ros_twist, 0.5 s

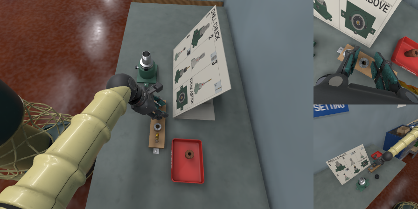R 788 -94 84, 51 3 -86, 5 -100 0, 41. Camera 729 -357 668, 8 44 -89, 99 -15 1

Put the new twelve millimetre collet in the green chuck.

twist: {linear: {x: 0.002, y: -0.002, z: -0.034}, angular: {x: 0.00, y: 0.00, z: 0.01}}
gripper: {position: 0.041}
